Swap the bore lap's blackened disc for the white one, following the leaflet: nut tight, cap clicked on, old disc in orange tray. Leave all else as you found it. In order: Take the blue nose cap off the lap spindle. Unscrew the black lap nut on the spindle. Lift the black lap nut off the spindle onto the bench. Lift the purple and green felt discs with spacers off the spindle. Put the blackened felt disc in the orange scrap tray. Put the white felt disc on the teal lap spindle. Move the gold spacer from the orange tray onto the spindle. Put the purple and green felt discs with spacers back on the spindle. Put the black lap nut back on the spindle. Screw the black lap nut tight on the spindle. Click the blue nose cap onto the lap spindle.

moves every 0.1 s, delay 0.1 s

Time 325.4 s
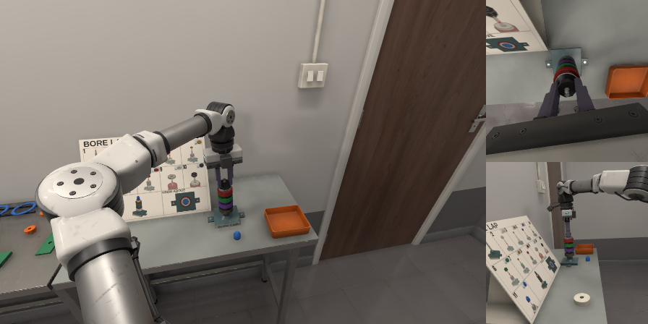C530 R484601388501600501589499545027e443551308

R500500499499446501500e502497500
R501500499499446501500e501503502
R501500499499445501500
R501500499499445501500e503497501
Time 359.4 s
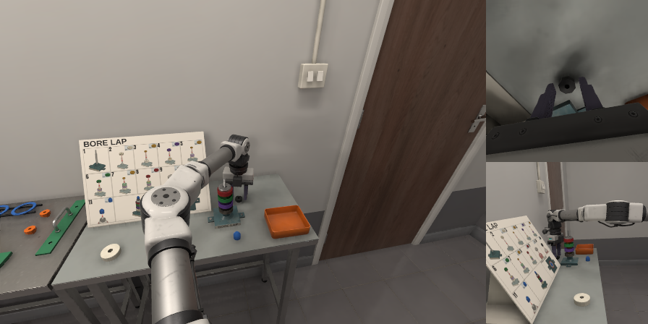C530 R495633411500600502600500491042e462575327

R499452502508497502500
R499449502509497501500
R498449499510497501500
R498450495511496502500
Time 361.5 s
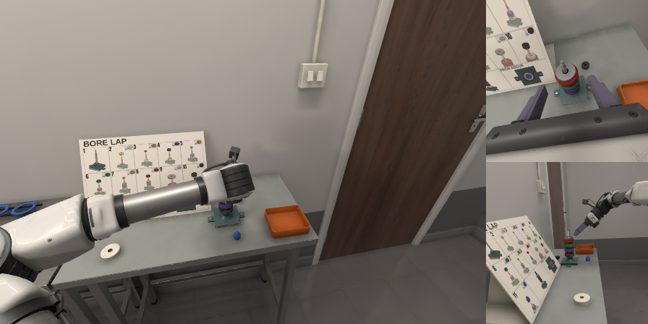C530 R486599379484564575598500521072e421561286

R499513507
R497524513
R496531517
R496532518
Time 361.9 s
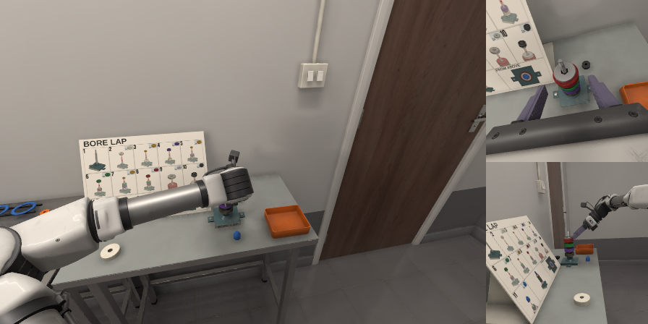C530 R486604382483565575598500522072e421564288

R497528515
R498521511
R498514507
R499507504
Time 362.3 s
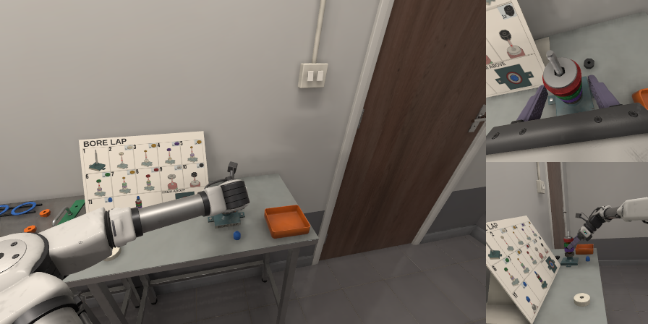C530 R484616388483565575598500522072e421571292

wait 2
R500500500500500500460
R500500500500500500460
R500500500500500500460
hold
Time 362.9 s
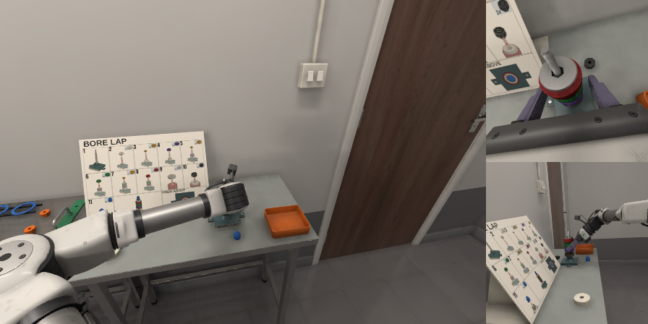C530 R484618390483565575598500522072e422572293

hold
R500500500500500500460
R500500500500500500490
R500500500500500500490
R500500500500500500490
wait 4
R500494500
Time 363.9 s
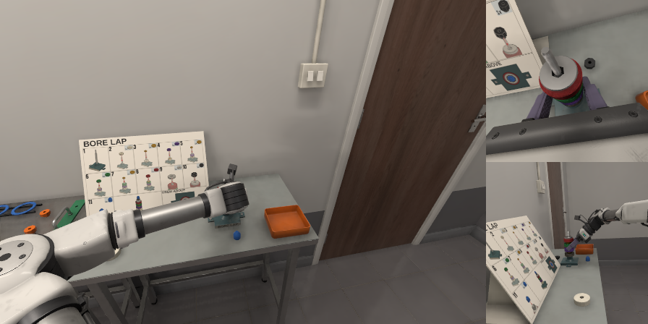C530 R484618390483565575598500522050e422572293

R500487500e500491498
R500475500e501484497
R500465500e502479496
R500457500e503477495
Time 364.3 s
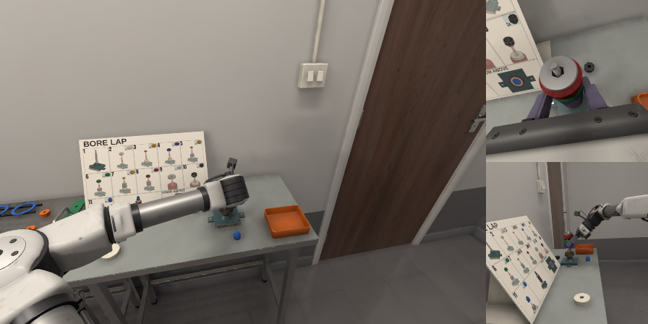C530 R484611389484565575598500521050e422569292

R499455500e504477495
R499458501
R499462500
R496470499
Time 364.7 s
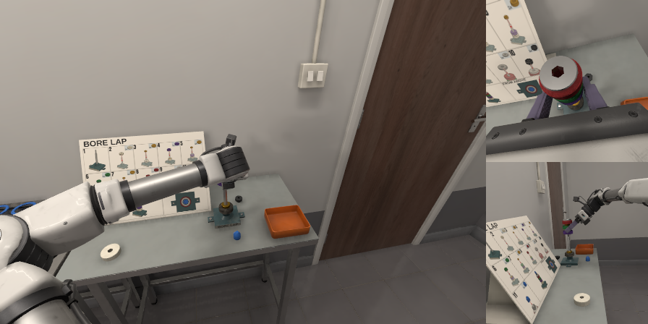C530 R484593390484565574598500522050e423560290

R490479497
R477487493
R466492489
R459497486
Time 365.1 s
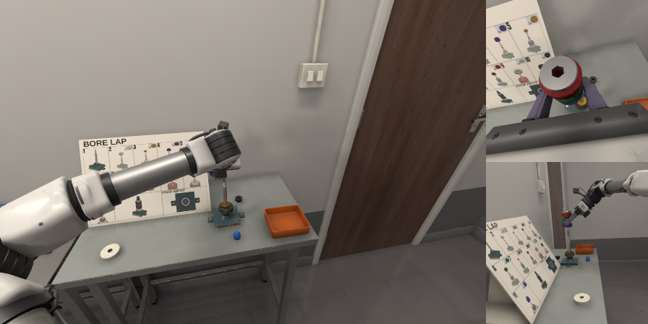C530 R477585387483565575598500522050e421556285

R457501485
R460509486
R464517488
R472528490
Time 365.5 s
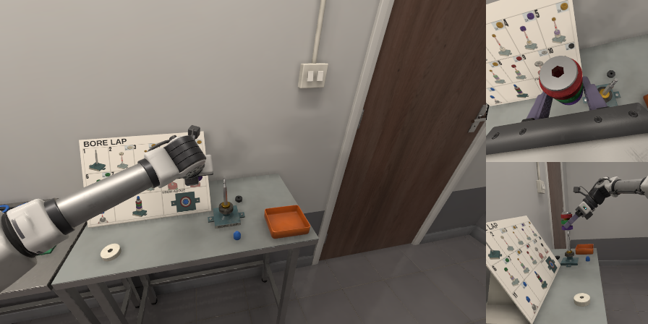C530 R460587381484565575598500521050e414561270

R478536492
R486542495e493523488
R492545497e495523493
R498547498e496525497
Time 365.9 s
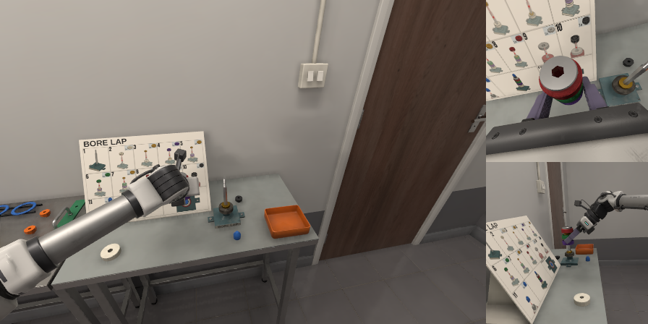C530 R451603379483565575598500522050e409571262

R500547499e496528498
R500546499e498528500
R501544499
R501536499
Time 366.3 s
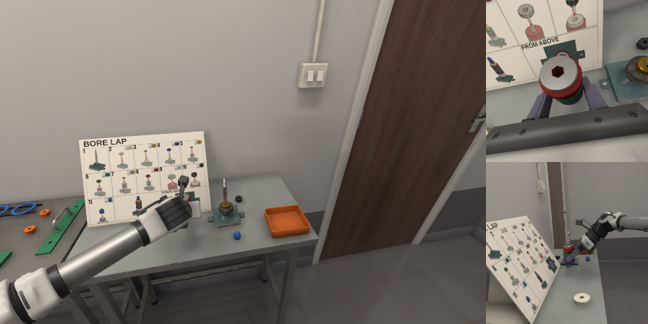C530 R451623378483565575598500522050e408582262

R501526500
R500517500
R500511500500500499520
hold
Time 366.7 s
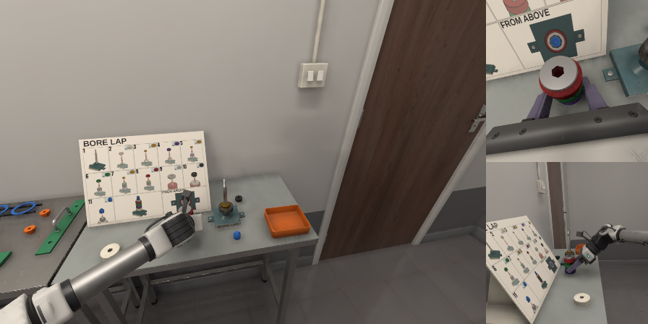C530 R451633378483565574598500522050e408590262

R500501499
hold
hold
hold
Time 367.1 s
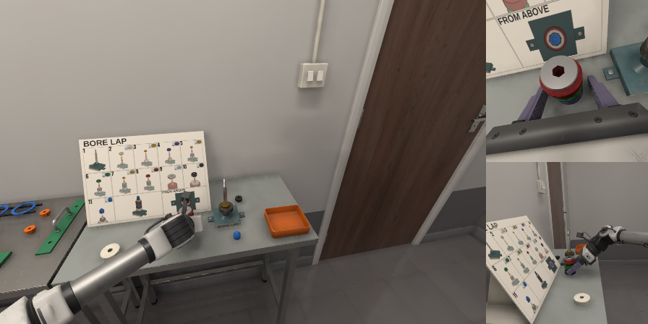C530 R451634378484565575598500522070e408591261

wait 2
R501495496
R502490489e498491492
R506480480e497484487
R510473475
R517473479
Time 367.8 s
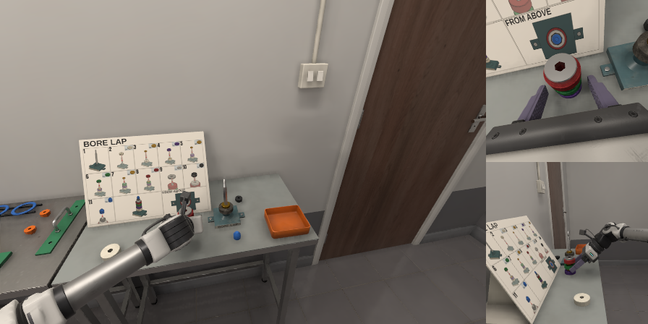C530 R452630374484565575598500522070e407588258

R524476488500500500497
R533483502500500501497
R539489514e510491545
R542495524e515492554
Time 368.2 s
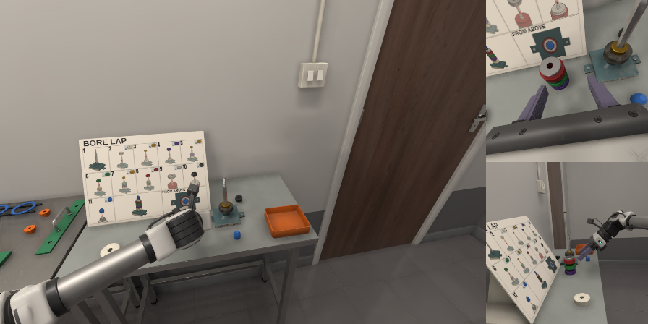C530 R462619369483564575598500522070e408582261

R541498529
R537501528
R531502525
R519507522
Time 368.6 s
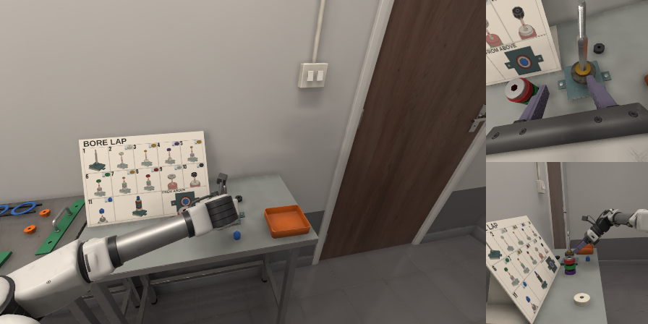C530 R479619380483565574598500522067e416581284

R508513519
R501514516
R499512512
R499507506
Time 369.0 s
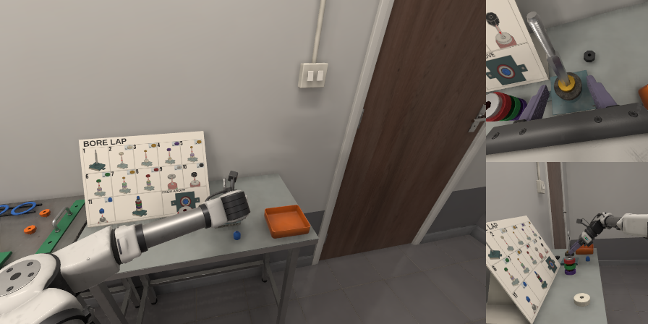C530 R484623388483564575598500522067e421583293

R499502502
hold
R500500500500500500460
R500500500500500500460
R500500500500500500460
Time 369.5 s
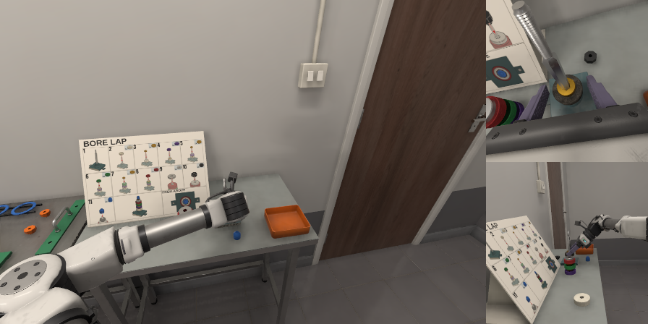C530 R484625390483564575598500522067e421585293

hold
R500500500500500500460
R500500500500500500490
R500500500500500500490
R500500500500500500490
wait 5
R500493500
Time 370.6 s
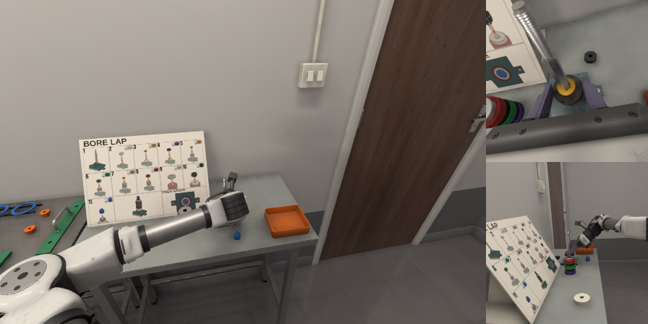C530 R484625390483564575598500522049e421585293

R500484500
R500471500e500481499
R500462500e501475499
R500456500
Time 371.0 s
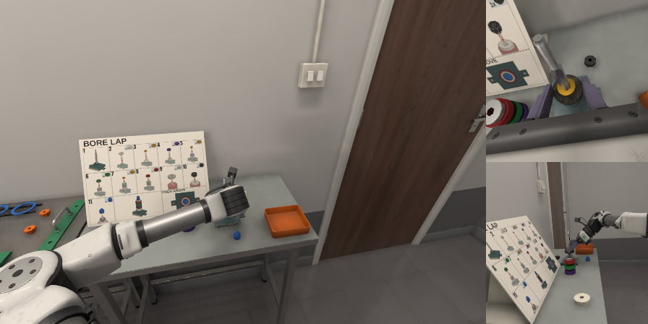C530 R484618390483564575598500522049e421581293

R500455500
R500456500
R500457501
R501462501
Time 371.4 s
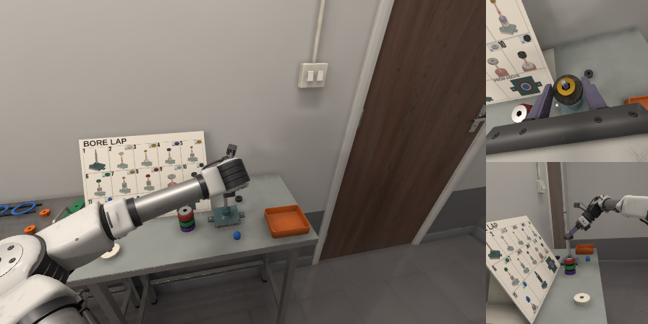C530 R484600389483565575598500522049e422571292

R505469500
R517479498
R530487496
R542494495
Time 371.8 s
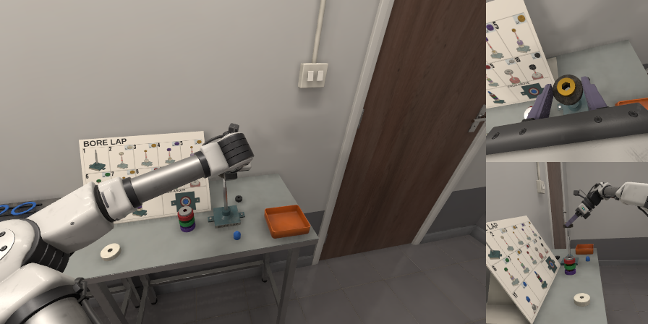C530 R487586389484565575598500522049e425564294

R550498494
R553500494
R553502494
R551508494
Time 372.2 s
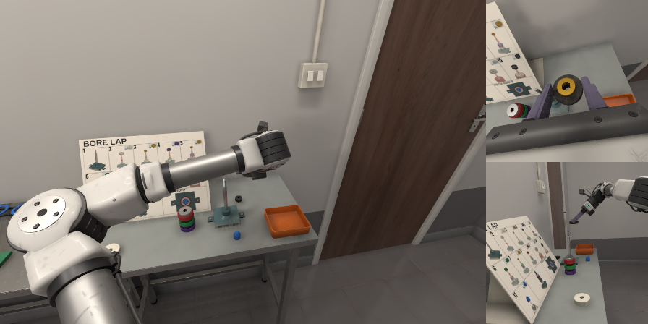C530 R507585387483564575598500522049e436559306

R549516493
R543526494
R536536495
R527544497
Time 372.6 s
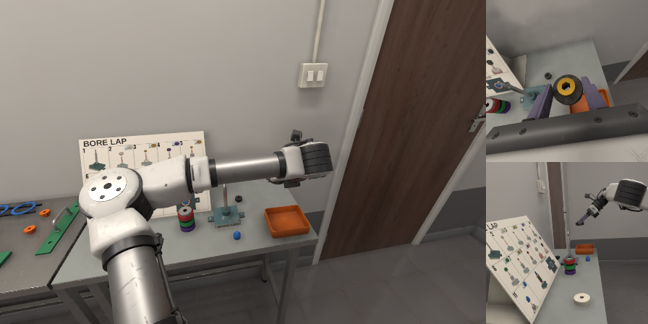C530 R528591384483564575598500522049e451558317

R519548497
R511549498
R505546498
R502535499
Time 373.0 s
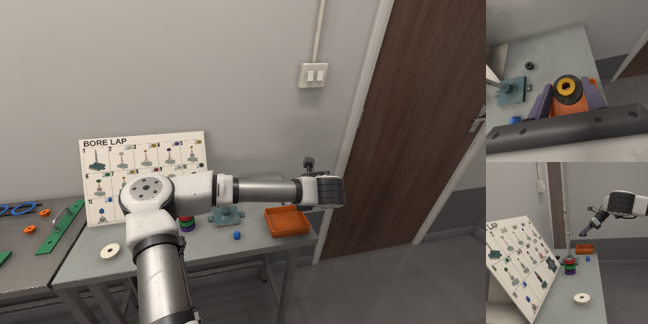C530 R536611384483564575598500522049e458567324

R501522499
R500510500
hold
hold
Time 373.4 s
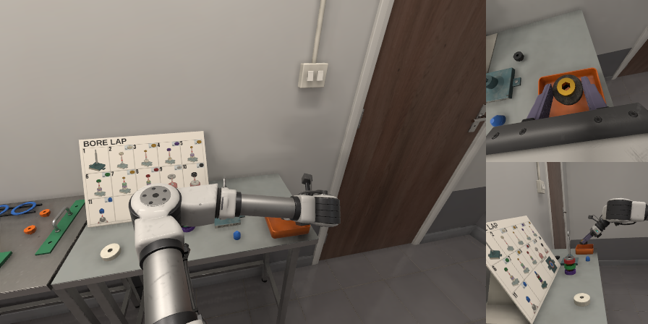C530 R537622383484564575598500522049e459573325

hold
hold
R500504498e500498500
R500509497
R500517497
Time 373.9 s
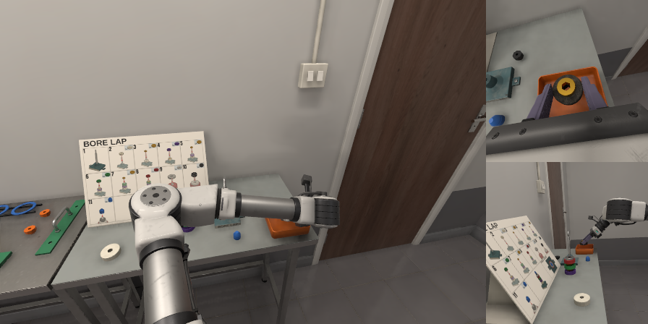C530 R537623383484564575598500522049e459573325

R500523497
R500521498
R500516498
R500510499
